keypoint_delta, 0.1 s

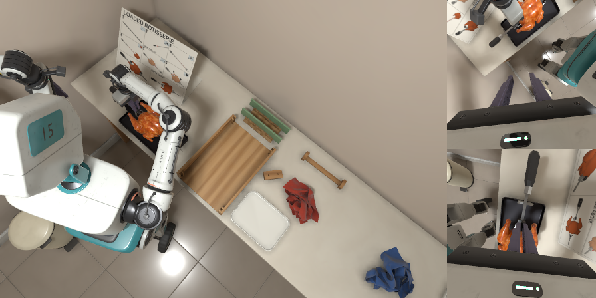R -303 1158 582, 0 100 0, 63 0 78, 7. L -496 938 480, 3 100 9, 37 7 -93, 46. Base. Camera 1286, 8 94 32, 100 -9 0

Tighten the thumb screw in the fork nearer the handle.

R500500500502500510498500495 L500500500 B500500500
